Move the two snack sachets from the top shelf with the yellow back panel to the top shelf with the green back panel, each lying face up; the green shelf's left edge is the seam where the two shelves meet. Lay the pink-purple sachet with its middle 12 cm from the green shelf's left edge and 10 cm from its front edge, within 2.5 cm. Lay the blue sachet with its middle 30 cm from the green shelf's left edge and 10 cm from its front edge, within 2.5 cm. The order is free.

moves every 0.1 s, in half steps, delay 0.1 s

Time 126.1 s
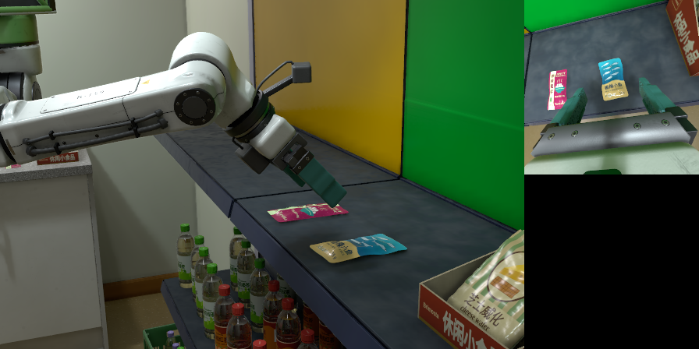C515 R522556460565573524534500406094e404534444

done
